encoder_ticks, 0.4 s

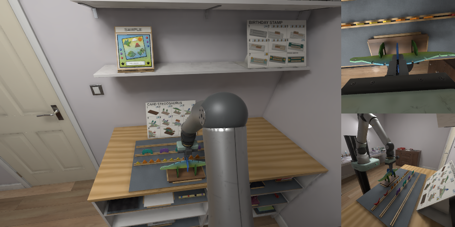R joints 1 27 -1 113 0 39 -1, 507 -11 965, 0 -1 -100, 0 -100 1, 3. Torso joints 571. Base. Camera 21 139 1603, 83 -10 -55, -12 -99 0
2057,2359,2042,3335,2046,2496,2037,3,571,0,0,2048

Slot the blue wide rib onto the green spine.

2056,2366,2042,3339,2046,2485,2038,0,571,0,0,2048
